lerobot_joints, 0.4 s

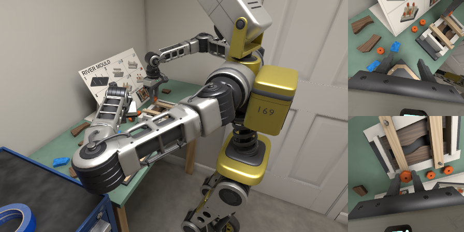R joints 88 33 -99 92 -92 81 -119, 473 -136 81, 0 -1 -100, 3 100 -1, 30. L joints 72 66 -79 126 -105 54 10, 427 156 135, 38 -45 -81, -77 -64 0, 65. Torso joints 455. Base. Camera -71 671 614, 39 -74 -55, -88 -48 2
{"right_j1.pos": 88.5, "right_j2.pos": 33.0, "right_j3.pos": -98.9, "right_j4.pos": 91.8, "right_j5.pos": -91.7, "right_j6.pos": 80.7, "right_j7.pos": -119.4, "right_grip.pos": 27, "left_j1.pos": 71.8, "left_j2.pos": 66.2, "left_j3.pos": -79.1, "left_j4.pos": 125.6, "left_j5.pos": -105.3, "left_j6.pos": 53.9, "left_j7.pos": 10.4, "left_grip.pos": 59, "t1.pos": 454.7, "forward.pos": 0.0, "left.pos": 0.0, "turn_left.pos": 0.0}

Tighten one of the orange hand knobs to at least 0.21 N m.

{"right_j1.pos": 89.6, "right_j2.pos": 33.3, "right_j3.pos": -99.4, "right_j4.pos": 92.3, "right_j5.pos": -90.9, "right_j6.pos": 80.3, "right_j7.pos": -64.5, "right_grip.pos": 0, "left_j1.pos": 72.5, "left_j2.pos": 66.3, "left_j3.pos": -78.7, "left_j4.pos": 125.8, "left_j5.pos": -104.5, "left_j6.pos": 54.5, "left_j7.pos": 10.4, "left_grip.pos": 59, "t1.pos": 449.7, "forward.pos": 0.0, "left.pos": 0.0, "turn_left.pos": 0.0}
